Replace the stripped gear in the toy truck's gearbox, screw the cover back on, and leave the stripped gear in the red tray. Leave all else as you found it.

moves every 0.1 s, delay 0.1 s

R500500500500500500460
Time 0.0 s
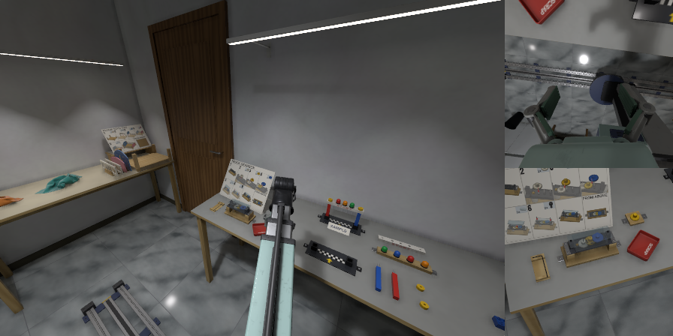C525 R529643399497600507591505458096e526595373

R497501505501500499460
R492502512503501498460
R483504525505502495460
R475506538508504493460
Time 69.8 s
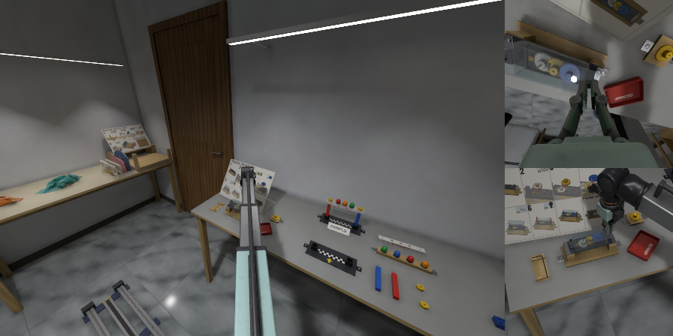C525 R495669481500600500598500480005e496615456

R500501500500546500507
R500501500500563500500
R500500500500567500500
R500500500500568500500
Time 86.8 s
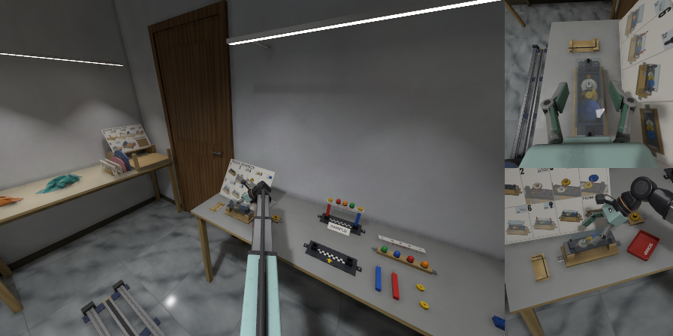C525 R481668491436564543555500583070e516632441

R501509500
R500504500
hold
R500500500500500500460
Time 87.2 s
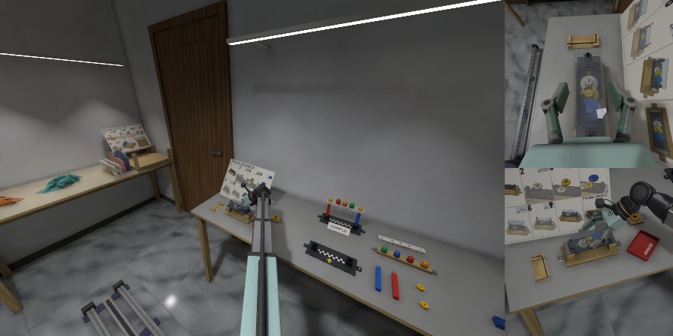C525 R481672491437564543556500583070e516635441

R500500500500500500460
R500500500500500500460
hold
R500500500500500500460
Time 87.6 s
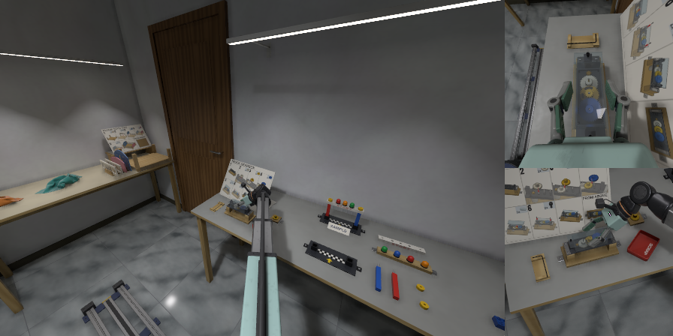C525 R482672491437565543556500583054e516635441

R500500500500499500490
R500500500500499500490
R500500500500500500490
hold
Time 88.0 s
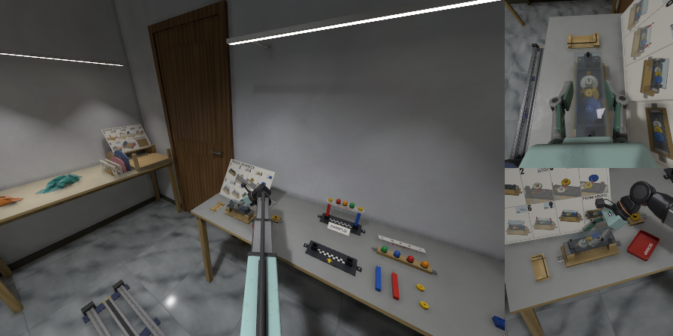C525 R481672490436565542555500583053e516635442

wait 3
R500499500
R500498500
R500496500
R500494500
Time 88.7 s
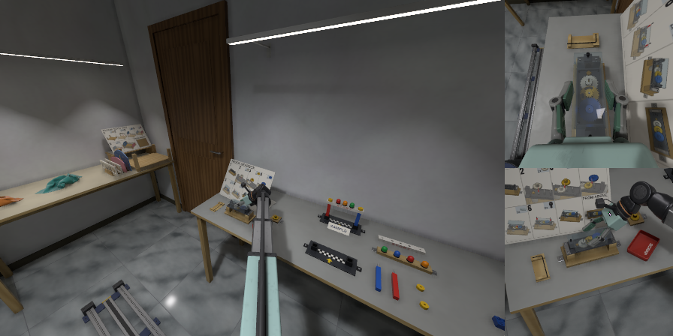C525 R481671490437565542556500583053e516635441

R500494500
R500494500
R500495500
hold
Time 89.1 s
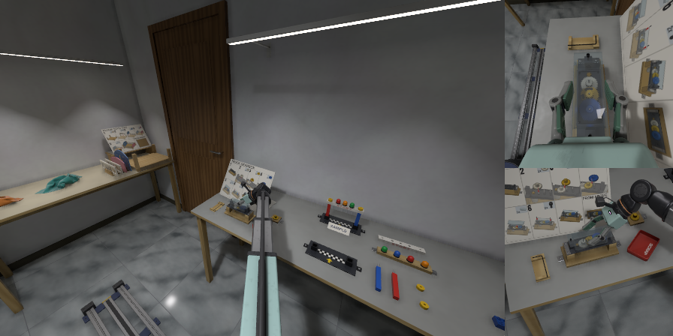C525 R481669490437565543556500583053e516633441

hold
hold
R500490500
R498479498
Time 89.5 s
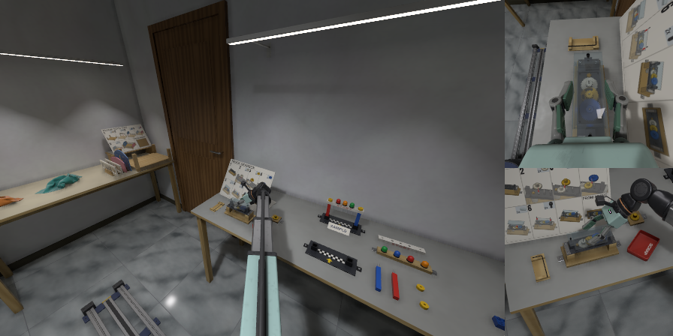C525 R481669490437565543556500583053e516633441

R489472488
R477473477
R467483466
R462496460
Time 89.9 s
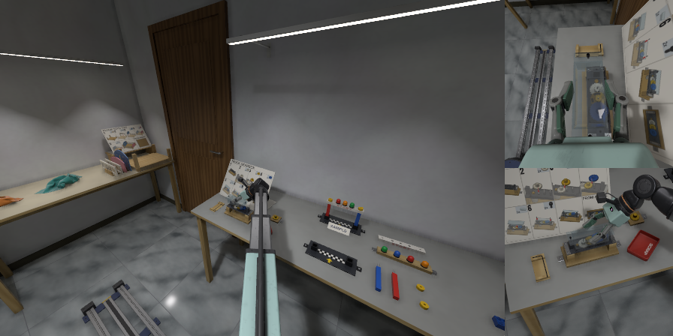C525 R475659484437565543556500583053e510624435

R463515461
R468531466
R479548478
R489557488
